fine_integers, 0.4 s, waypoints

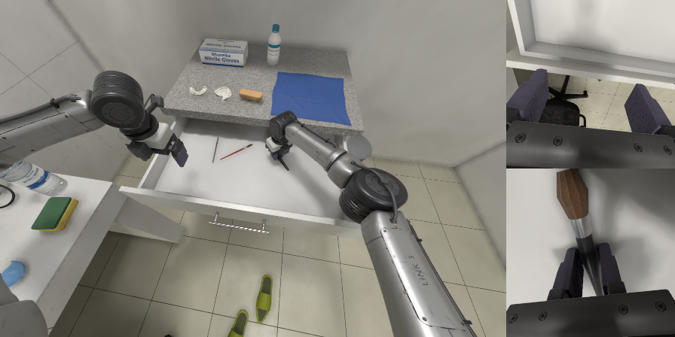R 654 -14 15, 0 0 -100, 63 -78 0, 23. L 436 291 234, 0 0 -100, 0 -100 0, 94. Camera 226 12 604, 50 9 -86, 18 -98 0
65434,-1374,1511,29621,10463,-7,2300,43572,29057,23372,-31414,-3,3,9400

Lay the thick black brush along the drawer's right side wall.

65434,-1376,1711,29619,10459,-7,0,43574,29054,23372,-31415,-3,3,9400
